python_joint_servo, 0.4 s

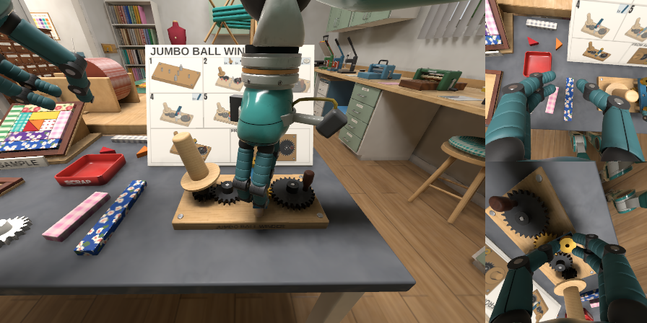R joints 85 37 -76 103 81 -85 -71, 402 -27 74, 0 0 -100, -91 43 0, 17, tips 0 -17 145, 12 17 146, -12 16 146. L joints 48 66 -26 137 -127 97 -24, 449 246 203, 58 1 -81, 2 -100 1, 31, tips 0 24 145, 12 -24 147, -12 -24 147. Torso joints 477. Base. Head 0 32. Camera 198 1 251, 85 0 -53, 0 -100 0
right.servo_j([1.490, 0.640, -1.329, 1.806, 1.411, -1.478, -1.232])
right.gripper.move(0.017)
right.move_thumb(0.000, -0.017, 0.145)
right.move_index(0.012, 0.017, 0.146)
right.move_middle(-0.012, 0.016, 0.146)
left.servo_j([0.846, 1.152, -0.451, 2.385, -2.214, 1.689, -0.420])
left.gripper.move(0.031)
left.move_thumb(0.000, 0.024, 0.145)
left.move_index(0.012, -0.024, 0.147)
left.move_middle(-0.012, -0.024, 0.147)
torso.move(0.477)
base.move(0.000, 0.000, 0.000)
head.move(0.002, 0.562)

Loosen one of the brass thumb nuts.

right.servo_j([1.537, 0.650, -1.384, 1.814, 1.438, -1.435, -2.186])
right.gripper.move(0.002)
right.move_thumb(0.000, -0.007, 0.141)
right.move_index(0.012, 0.009, 0.143)
right.move_middle(-0.012, 0.008, 0.144)
left.servo_j([0.851, 1.153, -0.448, 2.388, -2.212, 1.693, -0.418])
left.move_thumb(0.000, 0.025, 0.146)
